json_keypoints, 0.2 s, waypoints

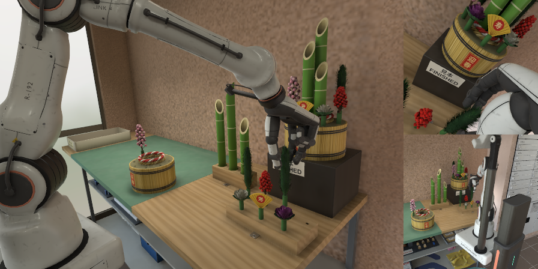R 570 -360 216, 0 1 -100, 94 -34 0, 42, tips 21 34 176, 34 98 178, 9 97 177, -14 58 83, -30 58 75. Base. Camera -79 -586 461, 76 61 -23, 61 -79 -7
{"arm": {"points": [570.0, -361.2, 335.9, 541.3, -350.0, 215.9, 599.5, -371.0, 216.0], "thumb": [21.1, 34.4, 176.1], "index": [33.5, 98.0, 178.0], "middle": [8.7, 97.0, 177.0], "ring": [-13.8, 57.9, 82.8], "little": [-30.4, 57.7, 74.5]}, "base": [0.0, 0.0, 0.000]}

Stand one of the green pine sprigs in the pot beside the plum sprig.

{"arm": {"points": [571.2, -359.7, 373.0, 548.9, -351.0, 253.1, 593.2, -366.9, 252.9], "thumb": [22.0, 40.6, 174.9], "index": [32.9, 93.5, 177.1], "middle": [8.7, 95.9, 176.7], "ring": [-14.1, 59.4, 82.2], "little": [-29.6, 57.6, 74.3]}}
